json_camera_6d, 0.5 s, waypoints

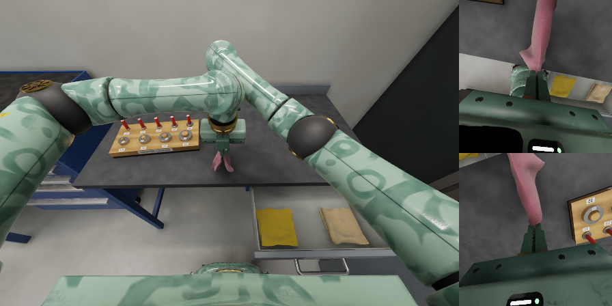R -21 -105 554, 0 61 79, -100 0 0, 2. L -16 -3 476, -1 55 84, 100 1 0, 2. Base. Head 0 52. Camera 1343, 0 -62 -79
{"right": {"position": [-0.021, -0.105, 0.554], "rotation": [0.006, 0.789, -0.614, -1.000, 0.005, -0.004], "gripper": 0.002}, "left": {"position": [-0.016, -0.003, 0.476], "rotation": [0.006, -0.835, 0.550, 1.000, 0.008, 0.001], "gripper": 0.002}, "base": [0.000, 0.000, 0.000], "head": [-0.001, 0.906]}

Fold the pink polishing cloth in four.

{"right": {"position": [-0.021, -0.105, 0.553], "rotation": [0.007, 0.789, -0.614, -1.000, 0.005, -0.004], "gripper": 0.000}, "left": {"position": [-0.016, -0.003, 0.476], "rotation": [0.005, -0.835, 0.550, 1.000, 0.006, 0.001], "gripper": 0.001}, "base": [0.000, 0.000, 0.000], "head": [-0.002, 0.906]}
